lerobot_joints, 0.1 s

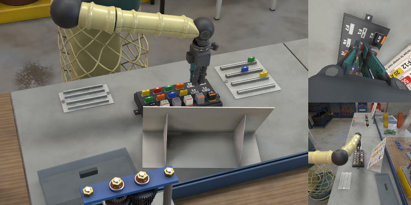R joints 101 28 74 97 99 78 -8, 758 -14 108, 0 1 -100, 96 -27 0, 8. Torso joints 621. Base. Camera 1934 -1039 1336, -62 43 -66, 56 83 2
{"j1.pos": 101.2, "j2.pos": 27.8, "j3.pos": 73.9, "j4.pos": 96.8, "j5.pos": 99.0, "j6.pos": 77.9, "j7.pos": -8.0, "grip.pos": 7, "t1.pos": 621.5, "forward.pos": 0.0, "left.pos": 0.0, "turn_left.pos": 0.0}

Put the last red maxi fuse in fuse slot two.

{"j1.pos": 99.9, "j2.pos": 28.3, "j3.pos": 73.4, "j4.pos": 97.0, "j5.pos": 97.7, "j6.pos": 77.1, "j7.pos": -8.0, "grip.pos": 0, "t1.pos": 622.4, "forward.pos": 0.0, "left.pos": 0.0, "turn_left.pos": 0.0}
